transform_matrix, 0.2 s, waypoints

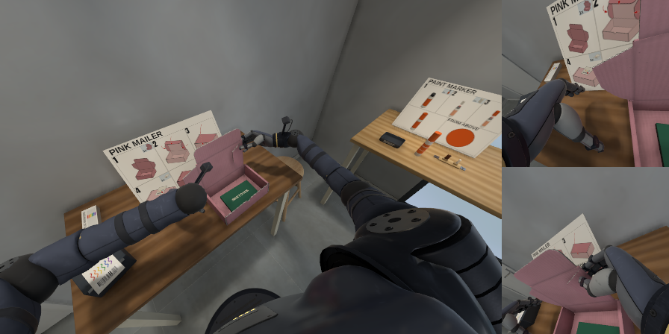R 607 -258 190, -6 97 -24, 100 6 1, 0, tips 16 43 122, 21 57 124, 3 58 125, -12 60 121, -28 56 109. L 497 16 117, 16 -13 -98, -75 -67 -4, 96, tips 15 16 121, 21 -105 124, 4 -109 124, -12 -110 120, -28 -108 100. Base. Camera 120 -38 648, 59 -32 -74, -48 -88 0
right matrix: -0.019 0.998 -0.058 0.607 0.238 0.061 0.969 -0.258 0.971 0.005 -0.239 0.190; gripper: 0.000; thumb: 0.016 0.043 0.122; index: 0.021 0.057 0.124; middle: 0.003 0.058 0.125; ring: -0.012 0.060 0.121; little: -0.028 0.056 0.109
left matrix: 0.647 -0.745 0.160 0.497 -0.735 -0.666 -0.127 0.016 0.202 -0.036 -0.979 0.117; gripper: 0.096; thumb: 0.015 0.016 0.121; index: 0.021 -0.105 0.124; middle: 0.004 -0.109 0.124; ring: -0.012 -0.110 0.120; little: -0.028 -0.108 0.100
base: 0.000 0.000 0.000

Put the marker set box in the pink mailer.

right matrix: -0.016 0.998 -0.058 0.607 0.240 0.060 0.969 -0.257 0.971 0.002 -0.240 0.189; thumb: 0.016 0.062 0.114; index: 0.020 0.044 0.119; middle: 0.004 0.048 0.120; ring: -0.012 0.058 0.120; little: -0.028 0.055 0.109
left matrix: 0.739 -0.647 0.187 0.516 -0.639 -0.761 -0.109 0.068 0.213 -0.039 -0.976 0.115; index: 0.021 -0.109 0.123; middle: 0.004 -0.110 0.124; ring: -0.012 -0.110 0.119
